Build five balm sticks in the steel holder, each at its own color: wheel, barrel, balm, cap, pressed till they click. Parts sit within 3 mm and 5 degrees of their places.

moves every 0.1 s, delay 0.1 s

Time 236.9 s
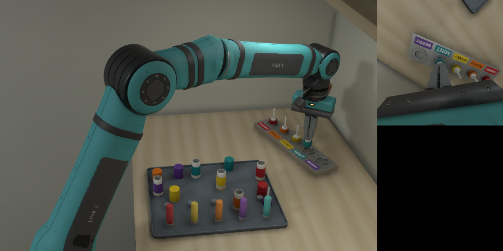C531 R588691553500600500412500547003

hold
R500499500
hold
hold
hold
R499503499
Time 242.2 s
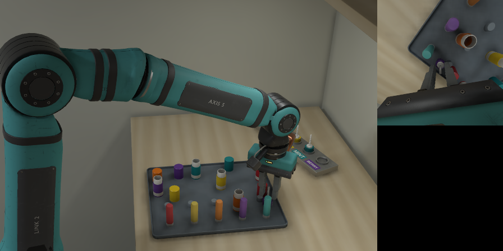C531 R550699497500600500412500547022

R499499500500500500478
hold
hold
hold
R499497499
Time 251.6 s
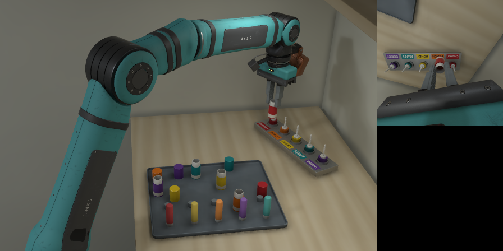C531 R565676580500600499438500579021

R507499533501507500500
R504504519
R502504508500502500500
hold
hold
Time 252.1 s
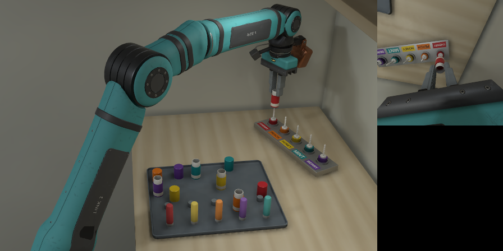C531 R569676593500600500446500584021

hold
R499505499
R498513499
R498522499
R499528499
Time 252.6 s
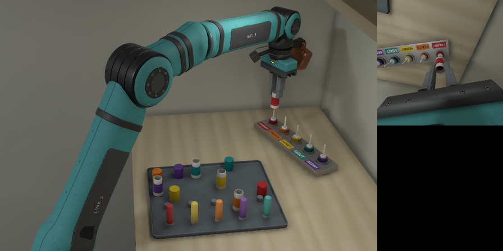C531 R569678594500600500447500585021

R499526499
R499522499
R499518499
R499517499
R499515499
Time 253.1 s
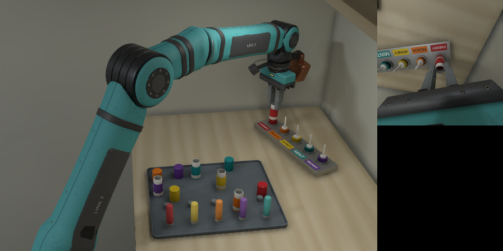C531 R569689594500600500447500585021

R499516499
hold
R500513500
R500507500
R500502500
R499500500
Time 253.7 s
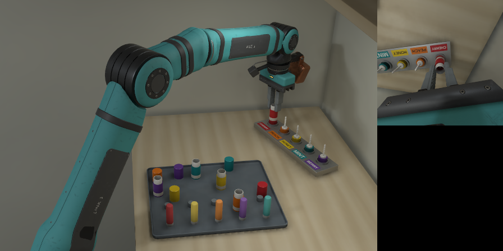C531 R569689593500600500447500585021

hold
hold
hold
R499500499501500500516
hold
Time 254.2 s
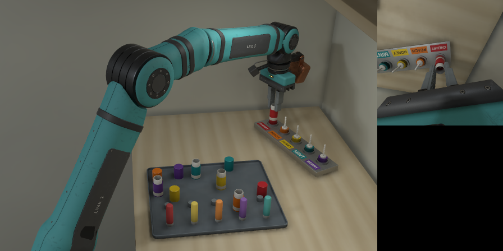C531 R569689594500600499447501585021

hold
hold
R499492499
R499484499
R497475495500499500500
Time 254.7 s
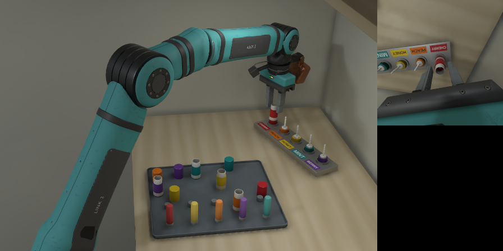C531 R569690594500600500447500585037

R494468487500497500500
R490470475500495500500
R486476463500494500500
R483486453500493500500
R480494446500492500500
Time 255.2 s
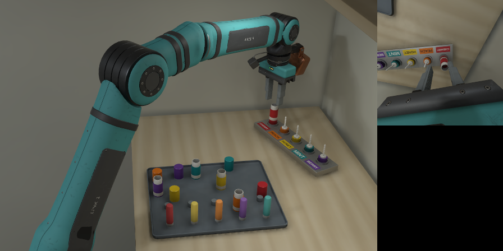C531 R566680588500600500443500582037

R478500441500492500500
R476503436500491500500
R475505432500491500500
R474506430500490500500
R474507429500490500500
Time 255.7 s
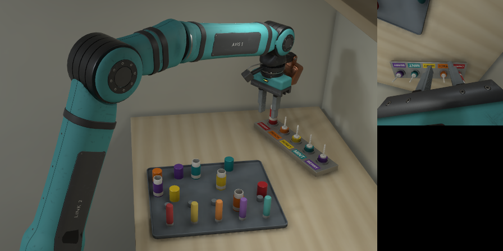C531 R558680565500600500434500575037

R474507429499490500500
R474507429499490500500
R474507429499490500500
R474507429500490500500
R474507429500490500500
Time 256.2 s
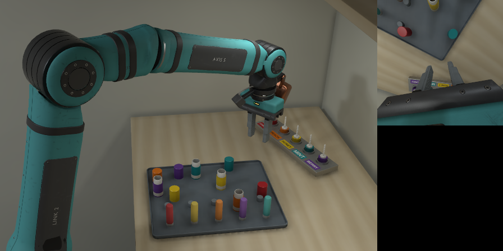C531 R547683537500600500424500565037

R474507429500490500500
R474507430500490500500
R474507432499490500500
R476506438499491500500
R480505448499492500500
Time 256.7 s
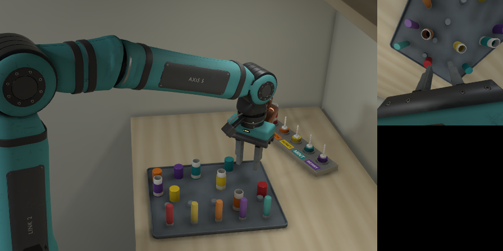C531 R536687509500600501416499554037

R485503460
R490502474500496500500
R494500485
hold
hold
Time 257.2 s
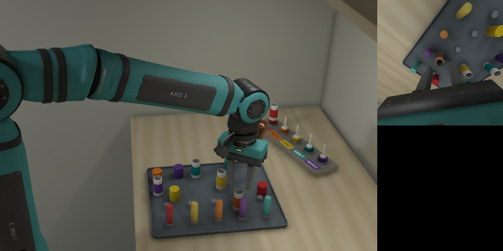C531 R531688494500600500412500547037

hold
hold
R499505500
R499511501
R499517501
R500518500
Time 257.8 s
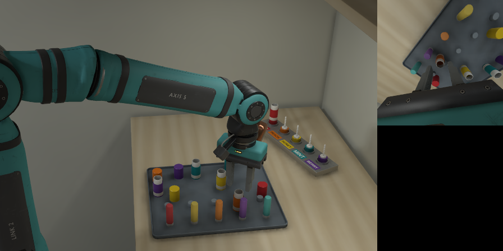C531 R530690493500600500411500547037

R500515500
R499511499
R499506499
hold
hold
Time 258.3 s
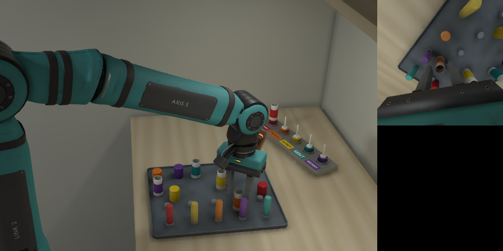C531 R530696493500600500411500547037

hold
R499499500500500500480
hold
hold
hold
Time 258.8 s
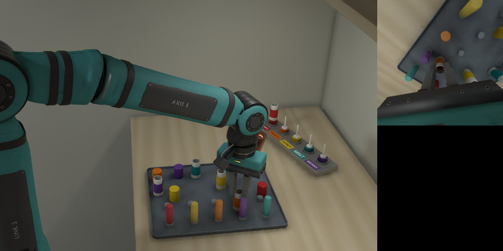C531 R530696494500600500411500547021

R499497499
R499489499500500499495
R500480501
R504473510500501500500
R510471521
R517475536500502500500
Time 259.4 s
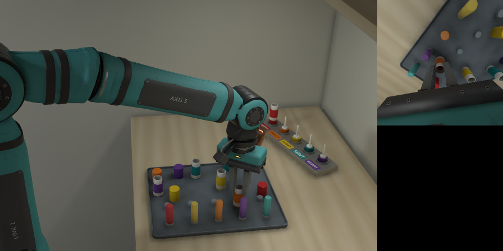C531 R531692494500600500412500547021

R523480547500502500500
R527485556500503500500
R530488562500503500500
R531489564
R531488565501503499500
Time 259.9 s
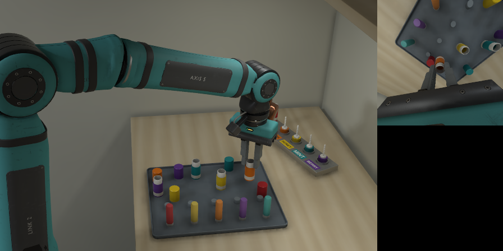C531 R539684510500600499413500549021

R531488565
R531488565501503500500
R531489565
R531489565500503500500
R531489565
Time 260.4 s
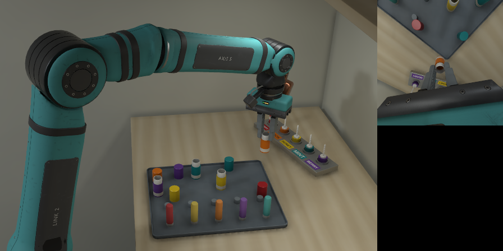C531 R552680536500600500415500552021

R531488565501503499500
R531489565501503500500
R531489564501503500500
R529490560
R526493553500502500500
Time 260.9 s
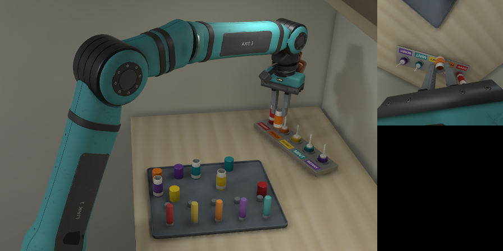C531 R566676562500600500417500556021

R518498539
R511504526500502499500
R505505513
R502503505
R500500501501500500500
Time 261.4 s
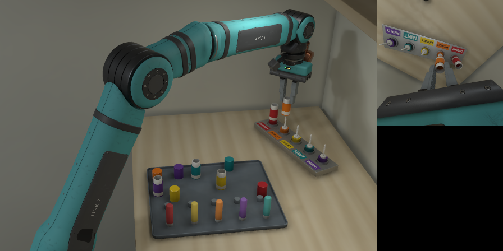C531 R575676580500600499418500558021

hold
hold
hold
R500505498
R500513498
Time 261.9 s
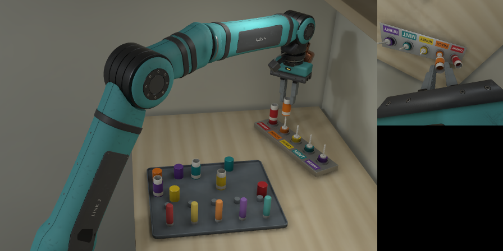C531 R575676580500600500418500558021

R500522498
R499528499
R499526499
R499522499
R499518499
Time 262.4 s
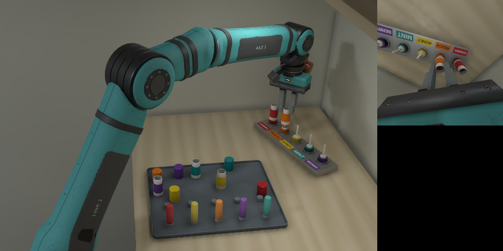C531 R576686580500600500418500558021

R499517499
R499516499
R499516499
R499515500
hold
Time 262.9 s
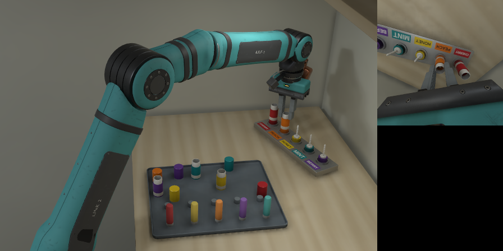C531 R575689580500600501418500558021

R499508500
R499502500
R499501500
R499501499
R499501499
hold
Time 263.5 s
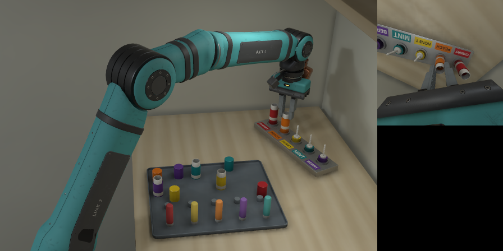C531 R576689580500600500418500558021

hold
R499501499500500500516
hold
hold
hold
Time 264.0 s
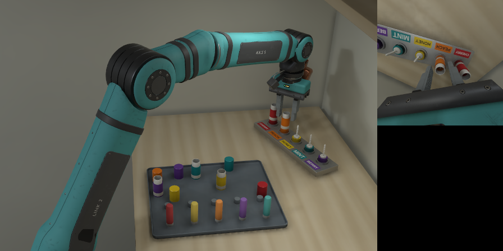C531 R576690580500600500418500558037

R499492499
R499484499
R495479494
R487478484500502500500
R476484472500503500500
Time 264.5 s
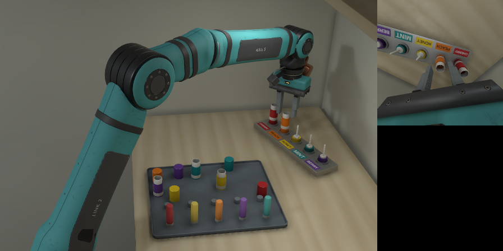C531 R575686579500600500418500558037

R467491460500504500500
R461499452500504500500
R458503447500505500500
R456505446500505500500
R455505446500505500500
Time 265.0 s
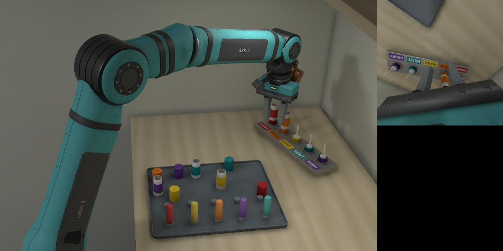C531 R562685563500600500422500563037

R455505446500505500500
R455505445500505500500
R456505445500505500500
R456505445499505500500
R456505446499505500500
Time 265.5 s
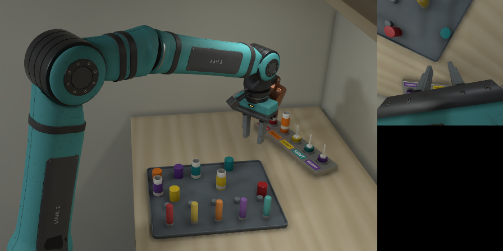C531 R544687542500600501427500568037

R456505446499505500500
R457505448500505500500
R461504452500505500500
R467503460
R475502470500503500500
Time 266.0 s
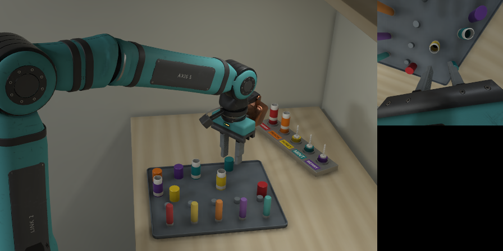C531 R527690522500600500431500573037

R483502480
R491500489
hold
hold
hold
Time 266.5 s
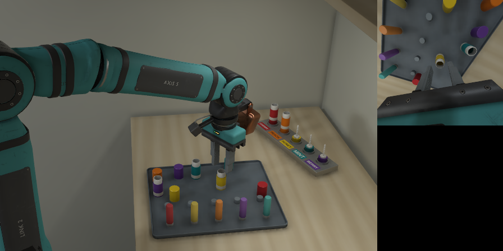C531 R521691516500600500433500574037

R499506499
R499514499
R499517499
R499514499
R499508499
hold
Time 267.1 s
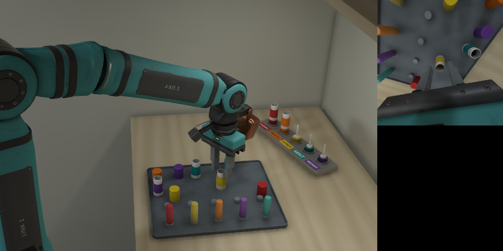C531 R521695515500600500433500574037

hold
R499499499
R499499499
hold
R499499499500500500479
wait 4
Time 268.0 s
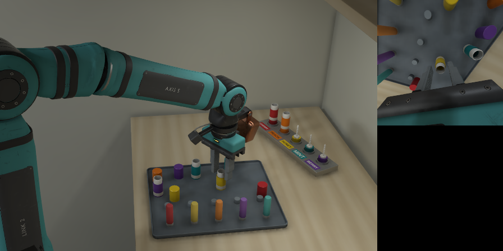C531 R521696515500600500433500574037

hold
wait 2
R499494499
R499486499
R504478504
R512474511500499500500
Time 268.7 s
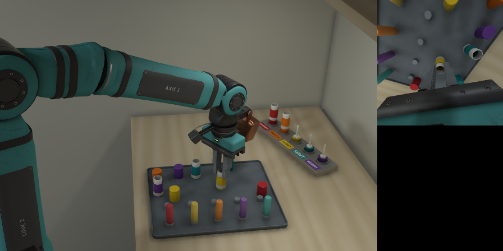C531 R521695515500600500433500574021

R524475522500498500500
R535479531500496500500
R543483538500496500500
R547485542500496500500
R549486543500496500500
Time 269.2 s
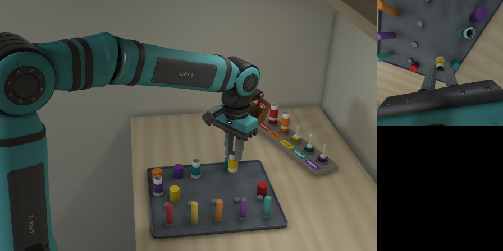C531 R529687522500600500431500572021

R549486543500496500500
R549486543500496499500
R548486543501496499500
R548485543501496499500
R548485543501496500500
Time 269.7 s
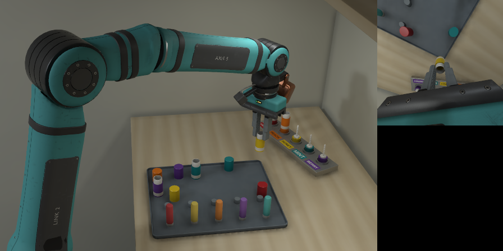C531 R552681541500600499427500568021

R549486543500496500500
R549486544500496500500
R547487542500496499500
R543489538500496499500
R534494530
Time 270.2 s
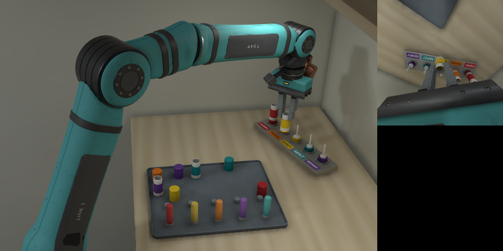C531 R570676556499600500423500564021

R524501521501498500500
R514504512
hold
hold
hold
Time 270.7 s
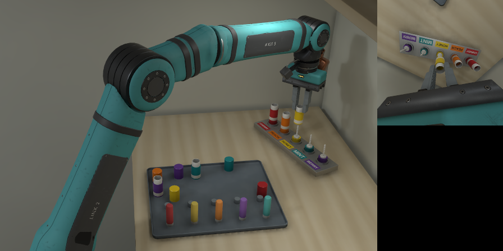C531 R582676567500600500421500562021

R499499499
hold
R499500499
R499505499
R499513498
R499522498
R499528498
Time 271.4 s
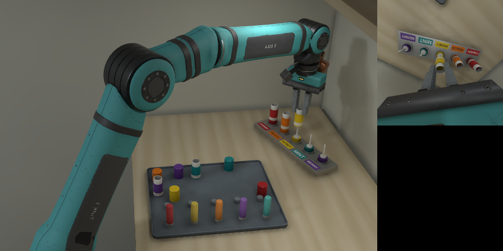C531 R582679567500600500421500562021

R499526499
R499522499
R499518500
R499518499
R499516500
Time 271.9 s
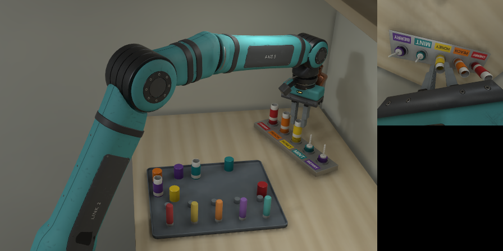C531 R582689566500600500421500562021

R499517499
hold
R499514500
R499508500
R499503500
R499501500
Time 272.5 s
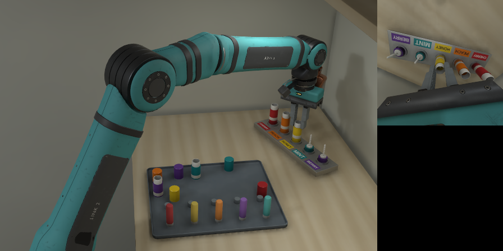C531 R582689566500600500421500562021

hold
hold
hold
R499501499500500500516
hold
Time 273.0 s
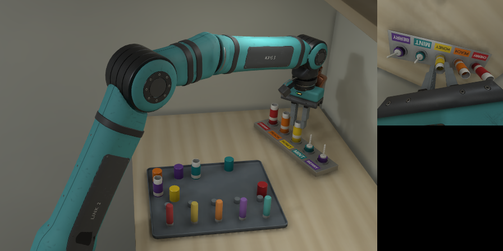C531 R582689566500600500421500562021

hold
hold
R499492499
R499485499
R496475498
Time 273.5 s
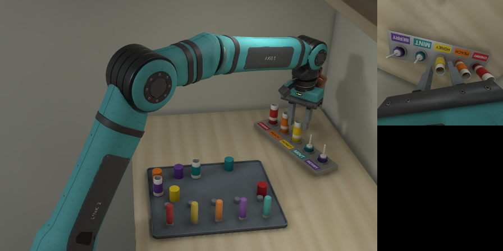C531 R582690566500600500421500562037

R490468495
R481468490
R471475484500501500500
R462483479
R456492476500502500500
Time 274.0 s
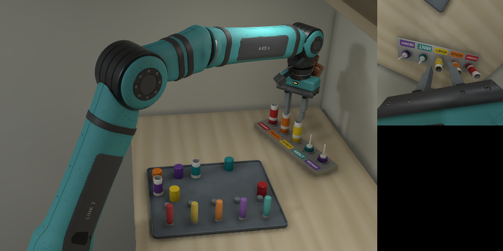C531 R578680564500600500421500562037

R451498474
R447503473500502500500
R444507471
R441509469500502500500
R439511467500502500500
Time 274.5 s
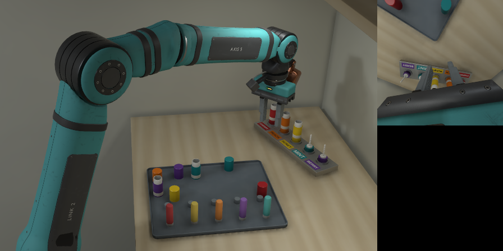C531 R556680554500600500423500564037

R438511466500502500500
R437512466500502500500
R437512467500502500500
R437512467500502500500
R437512466500502500500
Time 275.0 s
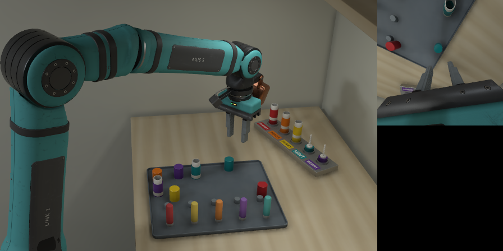C531 R534685542500600500424500566037

R439511467500502500500
R444510470
R453508475
R465506481500501501500
R477504488
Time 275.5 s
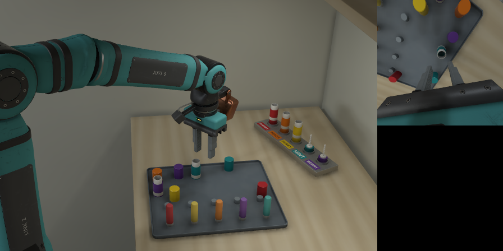C531 R510689530501600500426500567037

R487501493
hold
hold
hold
hold
R500506500
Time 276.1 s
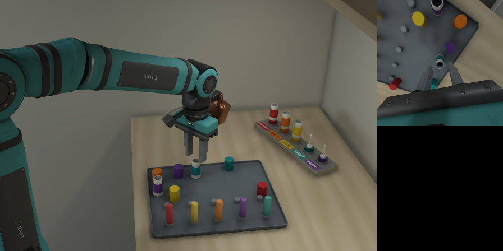C531 R505691528500600500426500568037

R500513500
R500517500
R499514499
R499508499
hold
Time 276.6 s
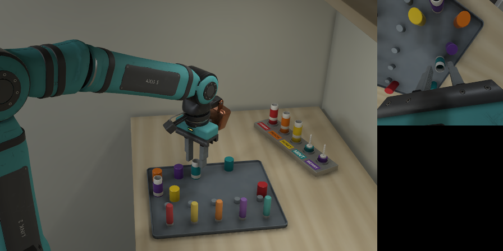C531 R505696528500600500426500568037

hold
hold
R499499499500500500479
hold
hold
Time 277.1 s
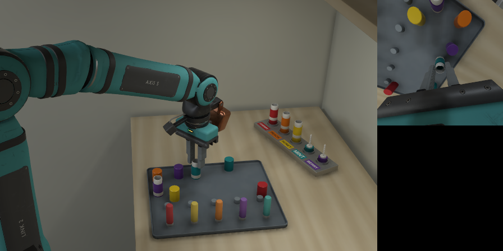C531 R505696528500600500426500568022

hold
R499497499
R499490499
R501480500
R510473503500499499500
R523470507500498500500
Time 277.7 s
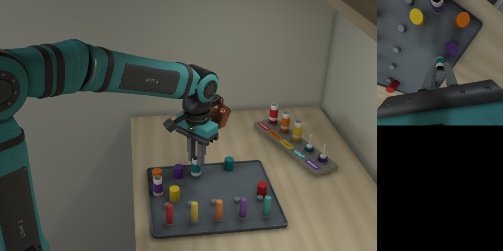C531 R505693528500600500426500568021

R539474513500496500500
R552479517500495500500
R561484520500494500500
R566486521500494499500
R568487522500494499500
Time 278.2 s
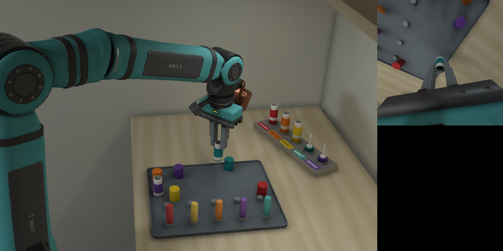C531 R520685532499600500423500564021

R570487522500494499500
R570487522500494500500
R570487522500494500500
R570487522500494499500
R570487522500494499500
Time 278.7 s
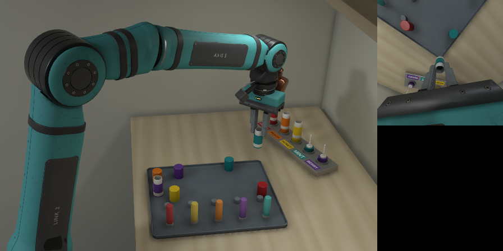C531 R551679542499600500418499557021

R570487522500494499500
R569488522500494499500
R564489521500494500500
R557492518501495500500
R542498514501496500500
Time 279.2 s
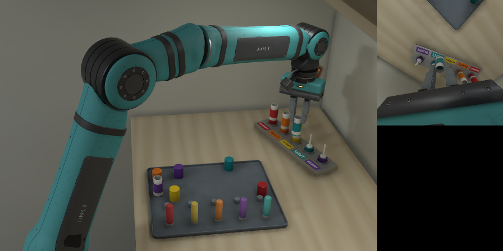C531 R579675550499600499413500549021

R528504508
R514505504500498499500
hold
hold
hold
